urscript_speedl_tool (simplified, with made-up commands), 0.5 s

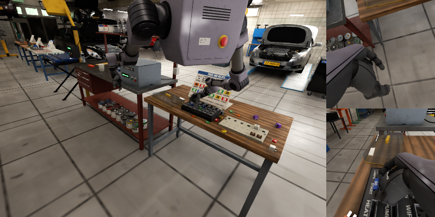R 277 560 1208, -44 81 -38, -60 5 80, 15, tips 14 27 124, 22 68 125, 5 46 63, -12 43 55, -28 40 51. L -344 414 1127, -11 82 -57, -37 -56 -74, 24, tips 15 -20 124, 23 -73 125, 5 -44 74, -11 -40 66, -27 -38 59. Base. Camera 631, 2 46 89, 100 -4 0

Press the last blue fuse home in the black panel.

right: speedl(in_tool([0.021, -0.002, -0.028, 0.00, 0.00, 0.00]), a=5)
right: rq_move(202)
right: set_thumb([0.001, -0.011, 0.000])
right: set_index([0.000, 0.007, 0.000])
right: set_middle([0.000, -0.002, 0.012])
right: set_ring([0.000, -0.001, 0.010])
right: set_little([-0.001, -0.001, 0.008])
left: speedl(in_tool([0.000, 0.000, 0.000, 0.00, 0.00, 0.00]), a=5)
left: rq_move(192)
left: set_thumb([0.000, 0.000, 0.000])
left: set_index([0.000, 0.000, 0.000])
left: set_middle([0.000, 0.000, 0.000])
left: set_ring([0.000, 0.000, 0.000])
left: set_little([0.000, 0.000, 0.000])
set_base([0.000, 0.000, 0.000])
